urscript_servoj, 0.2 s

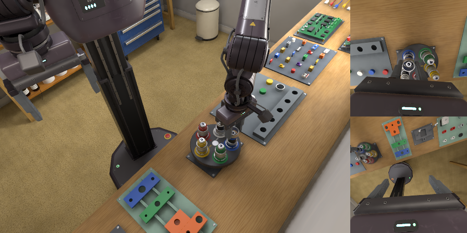R joints -29 135 50 123 -75 37 159, 394 -206 1258, 0 0 -100, 0 -100 0, 110. L joints 82 32 -104 84 -72 -5 144, 508 158 969, 0 0 -100, 3 -100 0, 33. Torso joints 884. Base. Camera 813 -184 1581, -58 29 -76, 55 83 -10
servoj([-0.5047, 2.3644, 0.8783, 2.1550, -1.3033, 0.6544, 2.7789]) # right
rq_move(0) # right
servoj([1.4397, 0.5596, -1.8112, 1.4689, -1.2495, -0.0839, 2.5104]) # left
rq_move(179) # left
set_torso([0.884])
set_base([0.000, 0.000, 0.0000])

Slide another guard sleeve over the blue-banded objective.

servoj([1.4330, 0.5565, -1.8136, 1.4612, -1.2428, -0.0870, 2.5059]) # left
rq_move(254) # left
set_base([0.000, 0.000, -0.0002])
